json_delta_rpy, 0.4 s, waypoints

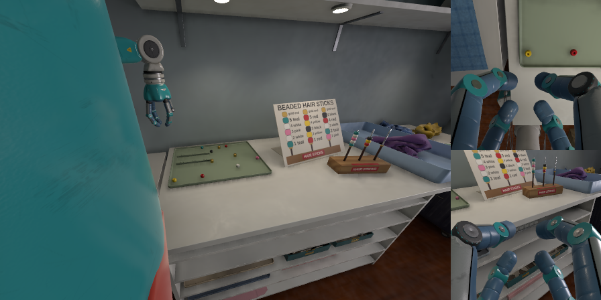R 320 -29 146, 85 53 -1, 38 -61 -70, 30, tips 0 -22 123, 22 0 123, 0 21 123, -22 0 123. L 211 635 243, 0 1 -100, 90 44 0, 27, tips 0 20 123, 20 0 123, 0 -20 123, -20 0 123. Base. Head 58 28. Camera 125 77 406, 47 75 -47, 85 -53 0

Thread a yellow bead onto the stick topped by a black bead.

{"right": {"position": {"x": -0.8, "y": 0.0, "z": 0.1}, "thumb": {"thumb_x": 0.0, "thumb_y": 0.0, "thumb_z": -0.3}, "index": {"index_x": -0.3, "index_y": 0.0, "index_z": 0.2}, "middle": {"middle_x": 0.0, "middle_y": 0.3, "middle_z": 0.1}, "ring": {"ring_x": 0.3, "ring_y": 0.0, "ring_z": 0.2}}, "left": {"position": {"x": -0.5, "y": -2.6, "z": -13.7}, "rotation": {"roll": 0.0, "pitch": -0.1, "yaw": 0.0}, "grip": 0.25, "thumb": {"thumb_x": 0.0, "thumb_y": 4.0, "thumb_z": 0.0}, "index": {"index_x": 4.0, "index_y": 0.0, "index_z": 0.0}, "middle": {"middle_x": 0.0, "middle_y": -4.0, "middle_z": 0.0}, "ring": {"ring_x": -4.0, "ring_y": 0.0, "ring_z": 0.0}}, "base": {"forward": 0.1, "left": 0.0, "turn_left": 0.0}}
